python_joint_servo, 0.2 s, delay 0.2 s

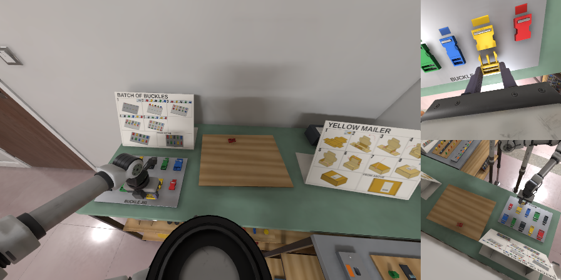R joints -107 104 105 133 90 69 -19, 488 241 42, 0 0 -100, -9 -100 0, 37. Torso joints 635. Base. Camera 250 -2 626, 69 -1 -73, -2 -100 0
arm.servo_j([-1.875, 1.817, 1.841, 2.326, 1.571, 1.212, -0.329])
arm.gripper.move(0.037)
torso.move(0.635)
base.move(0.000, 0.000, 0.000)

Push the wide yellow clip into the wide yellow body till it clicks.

arm.servo_j([-1.856, 1.802, 1.872, 2.318, 1.597, 1.207, -0.333])
arm.gripper.move(0.027)
